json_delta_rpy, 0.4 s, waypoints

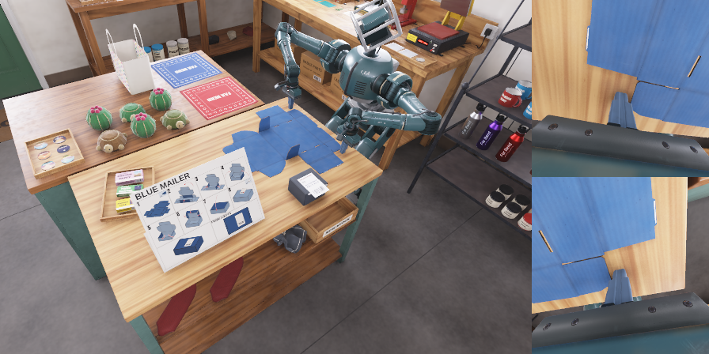R 385 -169 13, -1 6 -100, -3 -100 -6, 0. L 400 260 13, 1 -6 -100, -3 -100 6, 0. Base. Camera 1426 1004 1054, -42 -55 -72, -82 57 4

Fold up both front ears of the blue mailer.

{"right": {"position": {"x": 1.6, "y": 15.0, "z": 6.0}, "rotation": {"roll": 0.2, "pitch": 0.2, "yaw": 0.1}}, "left": {"position": {"x": -1.4, "y": -14.1, "z": 6.0}, "rotation": {"roll": -0.2, "pitch": 0.1, "yaw": -0.1}}, "base": {"forward": 0.1, "left": -0.3, "turn_left": 0.0}}
